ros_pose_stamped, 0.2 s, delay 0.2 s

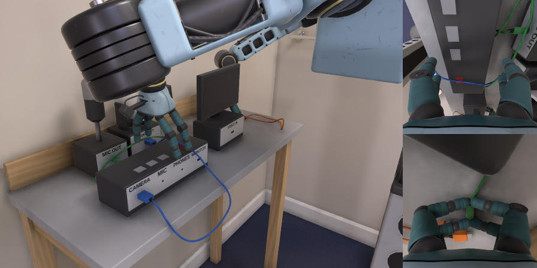R 491 -186 -7, -1 3 -100, 90 44 1, 0, tips 19 -8 109, 19 8 110, -19 5 106, -19 -5 106. L 403 206 99, 0 -14 -99, 100 -2 0, 112, tips 18 65 131, 19 -66 131, -19 -66 131, -19 65 131. Base. Camera -85 693 417, 56 -73 -40, -79 -61 0
right_pose: {position: {x: 0.4910, y: -0.1861, z: -0.0068}, orientation: {x: -0.529, y: -0.849, z: -0.011, w: 0.012}}
right_gripper: {position: 0.0000}
right_thumb: {thumb_x: 0.0186, thumb_y: -0.0077, thumb_z: 0.1087}
right_index: {index_x: 0.0186, index_y: 0.0085, index_z: 0.1095}
right_middle: {middle_x: -0.0186, middle_y: 0.0052, middle_z: 0.1057}
right_ring: {ring_x: -0.0186, ring_y: -0.0046, ring_z: 0.1058}
left_pose: {position: {x: 0.4035, y: 0.2060, z: 0.0994}, orientation: {x: 0.711, y: 0.700, z: -0.047, w: 0.049}}
left_gripper: {position: 0.1117}
left_thumb: {thumb_x: 0.0183, thumb_y: 0.0648, thumb_z: 0.1314}
left_index: {index_x: 0.0186, index_y: -0.0656, index_z: 0.1315}
left_middle: {middle_x: -0.0186, middle_y: -0.0657, middle_z: 0.1309}
left_ring: {ring_x: -0.0186, ring_y: 0.0646, ring_z: 0.1314}
base: {forward: 0.0000, left: 0.0000, turn_left: 0.000}

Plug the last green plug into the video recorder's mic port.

right_pose: {position: {x: 0.4911, y: -0.1864, z: -0.0097}, orientation: {x: -0.528, y: -0.849, z: -0.011, w: 0.013}}
right_thumb: {thumb_x: 0.0186, thumb_y: -0.0044, thumb_z: 0.1069}
right_index: {index_x: 0.0186, index_y: 0.0028, index_z: 0.1058}
right_middle: {middle_x: -0.0186, middle_y: 0.0058, middle_z: 0.1069}
right_ring: {ring_x: -0.0186, ring_y: -0.0045, ring_z: 0.1065}
left_pose: {position: {x: 0.4037, y: 0.2064, z: 0.1048}, orientation: {x: 0.711, y: 0.699, z: -0.049, w: 0.047}}
left_thumb: {thumb_x: 0.0183, thumb_y: 0.0653, thumb_z: 0.1314}
left_index: {index_x: 0.0186, index_y: -0.0654, index_z: 0.1313}
left_middle: {middle_x: -0.0186, middle_y: -0.0654, middle_z: 0.1309}
left_ring: {ring_x: -0.0186, ring_y: 0.0653, ring_z: 0.1321}
base: {forward: -0.0001, left: 0.0000, turn_left: 0.000}
